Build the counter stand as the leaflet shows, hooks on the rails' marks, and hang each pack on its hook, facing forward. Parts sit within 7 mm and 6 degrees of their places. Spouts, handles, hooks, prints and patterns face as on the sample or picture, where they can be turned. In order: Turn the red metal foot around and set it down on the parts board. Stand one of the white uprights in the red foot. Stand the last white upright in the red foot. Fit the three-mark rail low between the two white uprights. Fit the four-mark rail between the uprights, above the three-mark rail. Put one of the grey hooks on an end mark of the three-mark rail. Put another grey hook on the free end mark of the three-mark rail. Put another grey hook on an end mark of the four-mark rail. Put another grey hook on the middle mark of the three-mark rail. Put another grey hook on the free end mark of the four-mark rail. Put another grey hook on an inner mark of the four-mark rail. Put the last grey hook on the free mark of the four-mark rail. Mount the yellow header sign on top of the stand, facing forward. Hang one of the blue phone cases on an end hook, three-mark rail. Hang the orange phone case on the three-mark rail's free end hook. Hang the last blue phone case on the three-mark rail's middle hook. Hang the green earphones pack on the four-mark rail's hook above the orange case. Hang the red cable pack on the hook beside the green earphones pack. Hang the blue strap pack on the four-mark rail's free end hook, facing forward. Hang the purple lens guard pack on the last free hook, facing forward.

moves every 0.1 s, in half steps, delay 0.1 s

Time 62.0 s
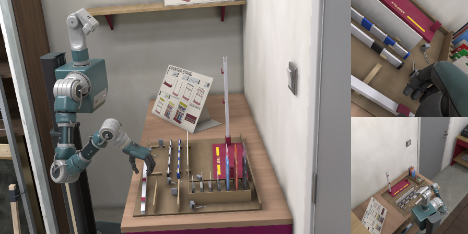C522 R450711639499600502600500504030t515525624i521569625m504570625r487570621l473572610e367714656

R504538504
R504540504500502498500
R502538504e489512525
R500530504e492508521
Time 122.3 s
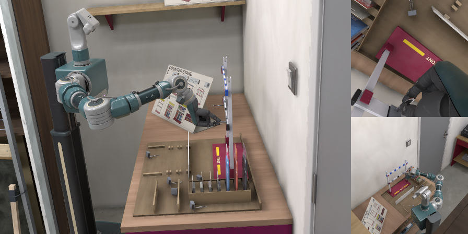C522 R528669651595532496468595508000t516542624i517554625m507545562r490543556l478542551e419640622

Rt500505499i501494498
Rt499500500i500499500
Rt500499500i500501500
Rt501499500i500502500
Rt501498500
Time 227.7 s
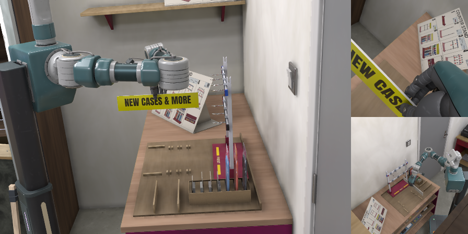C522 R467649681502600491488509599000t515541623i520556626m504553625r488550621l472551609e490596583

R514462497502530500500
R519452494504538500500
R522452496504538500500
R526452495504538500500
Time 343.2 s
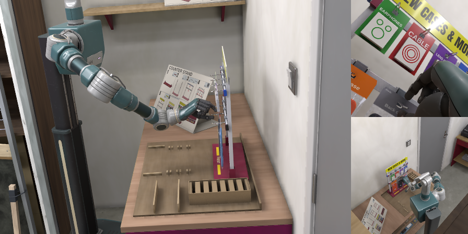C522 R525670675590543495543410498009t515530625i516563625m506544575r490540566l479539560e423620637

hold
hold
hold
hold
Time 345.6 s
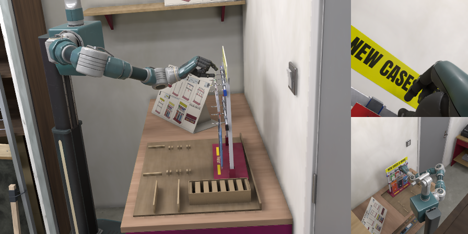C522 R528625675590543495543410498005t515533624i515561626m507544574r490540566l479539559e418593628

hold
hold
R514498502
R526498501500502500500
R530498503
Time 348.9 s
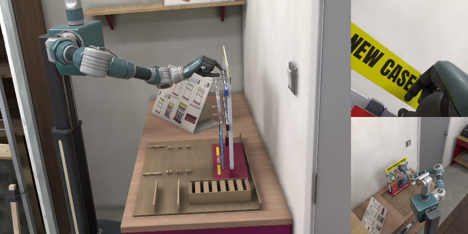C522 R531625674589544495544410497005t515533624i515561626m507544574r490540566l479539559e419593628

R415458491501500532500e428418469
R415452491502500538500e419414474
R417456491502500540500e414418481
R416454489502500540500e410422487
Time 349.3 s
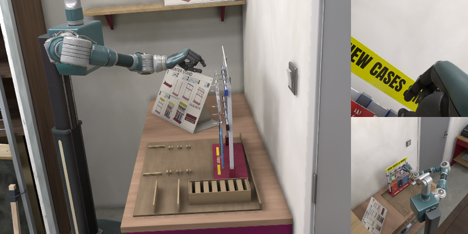C522 R514618672579562495561421496005t515533624i515561626m507544574r490540566l479539559e404579622

R416454487502500540500e406440490
R416456487502500540500e409458494
R416456489502500538500e413468497
R421458490502500538500e423478498
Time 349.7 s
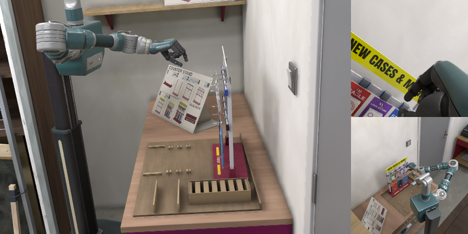C522 R496609668559581496581441495005t515533624i515561626m507544574r490540566l479539559e386566619

R427462492502500536500e436484501
R441470494501500530500
R458480498502500522500
R478490500501500512500
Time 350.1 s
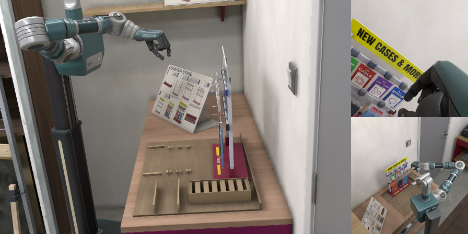C522 R480602666539592497592461495005t515533624i515561626m507544574r490540566l479539559e372562619

hold
hold
hold
R498500504
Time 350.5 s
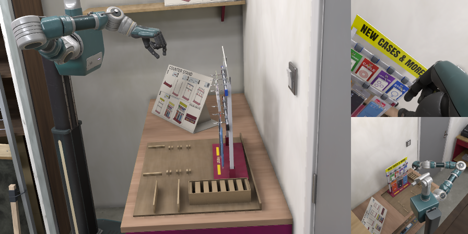C522 R477600665534594498594466495005t515533624i515561626m507544574r490540566l479539559e371562620

hold
hold
R499500506
hold
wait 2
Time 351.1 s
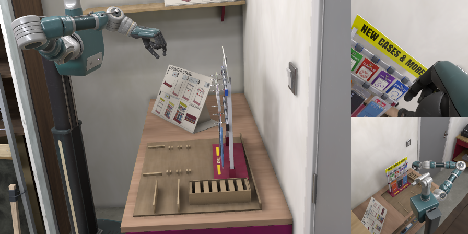C522 R477601666534594498594466494005t515533624i515561626m507544574r490540566l479539559e371562620

R504504504504506500500t500495500i500505500
R510510503508512501500t500494500i500506500
R519518504512520501500
R524522503516528500500t500497500
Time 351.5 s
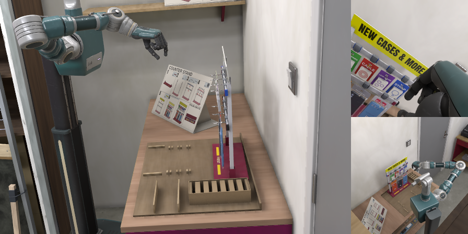C522 R478602666533594499594467490010t515529624i516564626m507544574r490540566l479539559e372561620

R528526503518532502500
R530526503518532502500
R530526503520534500500e545490511
R530526503520534498500e545492511
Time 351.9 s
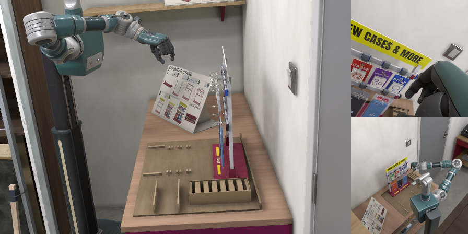C522 R484607666532595504590471466014t515526624i516567626m507544574r490540566l479539559e381559622

R528528503520534496500e547498511
R528528503520534496500
R528528503519534494500
R528526503517534494500
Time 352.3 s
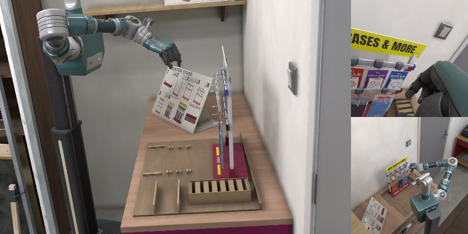C522 R491613666535593509577476441014t515526624i516567626m507544574r490540566l479539559e391558624

R528528503517534492500
R529528505517534492500
R529528505519534490500e548512515
R529528505517532488500
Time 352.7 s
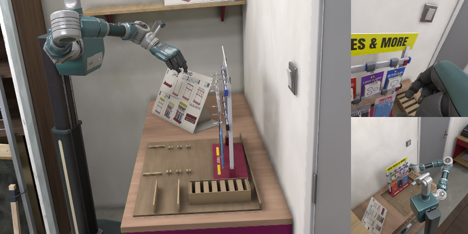C522 R497619666542590511559482422014t515526624i516567626m507544574r490540566l479539559e402560627

R526528503517532488500
R526528503515534488500
R527528505515534486500
R529530507512534485500e551522523
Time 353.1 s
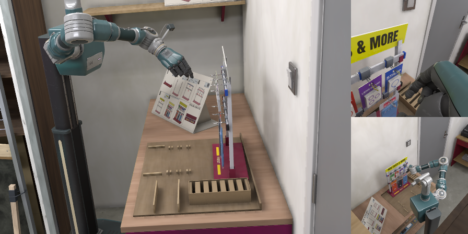C522 R504625666552585511538489408014t515526624i516567626m507544574r490540566l479539559e412564630

R529530505512534485500e548530521
R527528505512534485500e546552515
R527528505512534485500e543568511
R525526505510530485500e540566514
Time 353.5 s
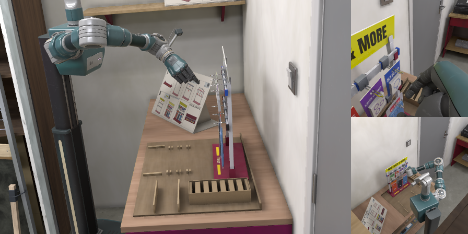C522 R510631666563578504513495401014t515526624i516567626m507544574r490540566l479539559e422571635

R519520504507524487500e532552515
R513514505505518491500e519538508
Re511522505
R500502504500502498500
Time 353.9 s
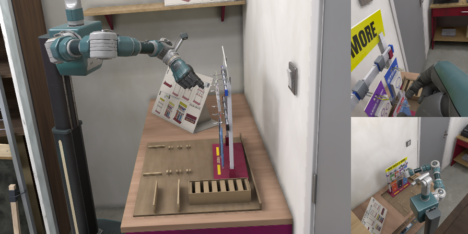C522 R515635666570572497495501400014t515526624i516567626m507544574r490540566l479539559e428582637

R498498502
hold
hold
hold
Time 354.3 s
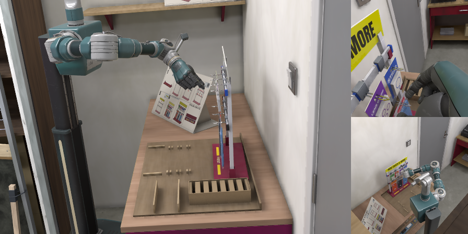C522 R515635666570571496494501400014t515526624i516567626m507544574r490540566l479539559e429583637

hold
R500498502
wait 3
R514498501e504516502
R530498499e513526509
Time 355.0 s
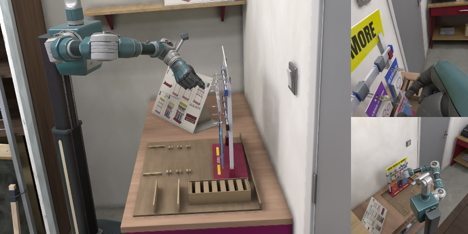C522 R516635666570571496494501400014t515526624i516567626m507544574r490540566l479539559e429583637

R542500498e520524516
R544498497498500498500
R536496500
R522496502
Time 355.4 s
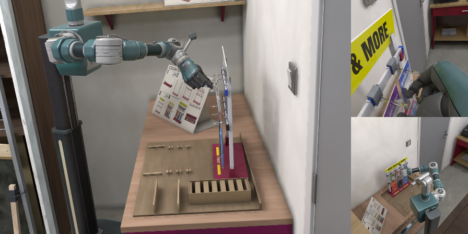C522 R525635665570571496494500400014t515526624i516567626m507544574r490540566l479539559e432587640

R512498503
R506500501
R504500502
R504500502
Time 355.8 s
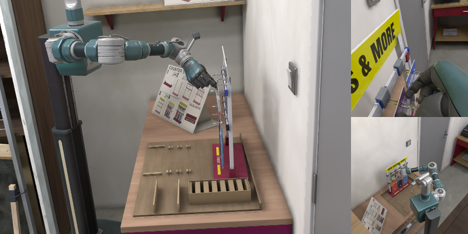C522 R528635665571571496494500400014t515526624i516567626m507544574r490540566l479539559e434587642

hold
R500498504
hold
hold
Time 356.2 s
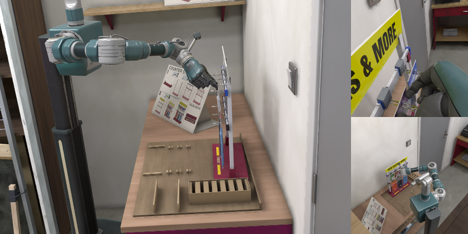C522 R528635665571571496494500400014t515526624i516567626m507544574r490540566l479539559e434588642

hold
hold
hold
R496500504
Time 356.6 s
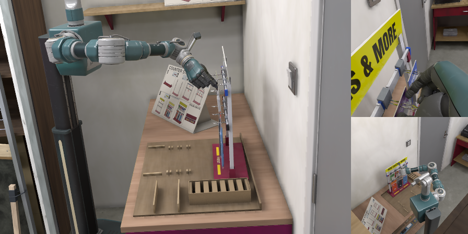C522 R528635665571571496494500400014t515526624i516567626m507544574r490540566l479539559e434587642

R490500505
R480498504498502500500
R468496505
R459484508e484486486
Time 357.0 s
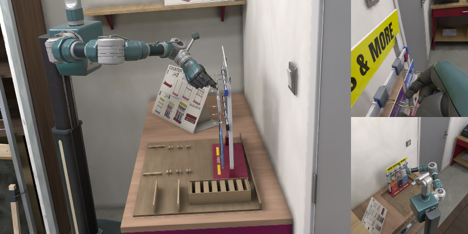C522 R526635665571571495493499400014t515526624i516567626m507544574r490540566l479539559e433588641

R459470514
R492442519
R531422523
R551414527e526460537
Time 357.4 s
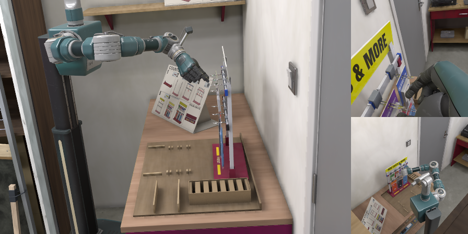C522 R522626667571570494493499400014t515526624i516567626m507544574r490540566l479539559e431584639

R549420527e524460538
R536434520e517470530
R523454512
R511478507
